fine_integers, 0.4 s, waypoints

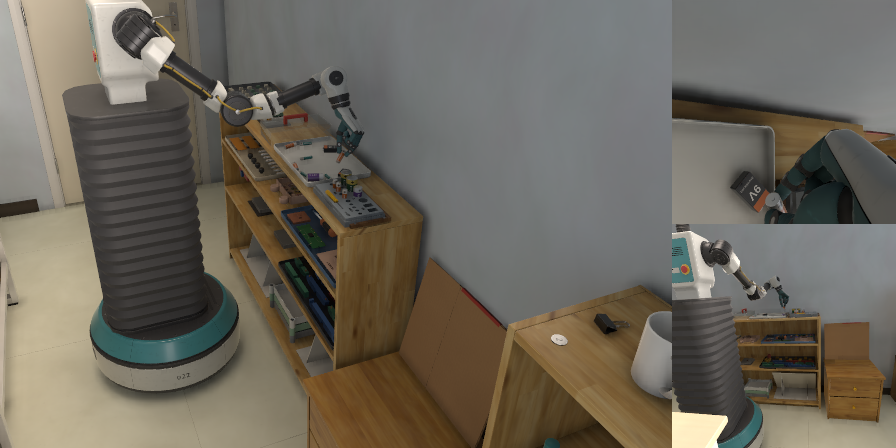R 552 -408 958, -37 0 -93, 73 -62 -28, 1, tips 15 36 125, 16 60 126, 7 44 67, -10 41 60, -22 40 55. Base. Camera -224 -2002 1723, 37 78 -50, 91 -42 3
55225,-40813,95803,-26485,-12760,5063,126,1540,3580,12470,1569,6033,12586,671,4378,6744,-971,4115,5965,-2163,4028,5457,0,0,0

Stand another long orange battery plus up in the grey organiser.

52645,-46355,98034,-24840,-12964,373,45,1545,4386,12167,1669,5184,12337,670,4478,6534,-970,4224,5807,-2158,4078,5304,-1,-20,-1
